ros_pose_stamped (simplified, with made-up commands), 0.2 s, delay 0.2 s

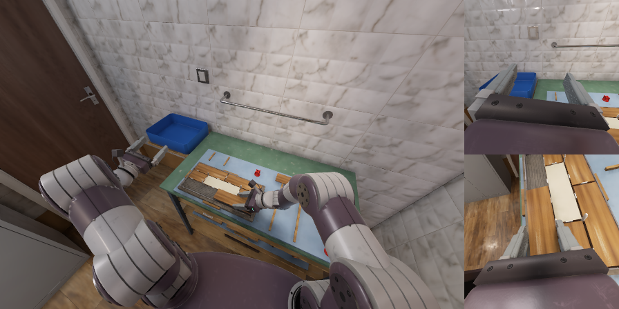R 399 57 77, 19 75 -63, 97 -24 0, 57. L 443 431 333, 98 -16 7, -14 -97 -21, 94. Base. Camera 22 17 757, 70 14 -70, 19 -98 0
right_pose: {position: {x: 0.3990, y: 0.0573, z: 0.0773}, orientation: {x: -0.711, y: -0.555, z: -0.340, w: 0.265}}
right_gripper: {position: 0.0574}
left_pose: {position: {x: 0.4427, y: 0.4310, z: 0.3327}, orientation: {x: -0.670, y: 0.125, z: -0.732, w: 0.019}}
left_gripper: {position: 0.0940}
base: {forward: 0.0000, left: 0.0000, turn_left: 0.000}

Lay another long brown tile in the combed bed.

right_pose: {position: {x: 0.3993, y: 0.0574, z: 0.0648}, orientation: {x: -0.710, y: -0.555, z: -0.343, w: 0.266}}
right_gripper: {position: 0.0474}
left_pose: {position: {x: 0.4425, y: 0.4309, z: 0.3328}, orientation: {x: -0.669, y: 0.125, z: -0.732, w: 0.019}}
base: {forward: 0.0000, left: 0.0003, turn_left: 0.000}
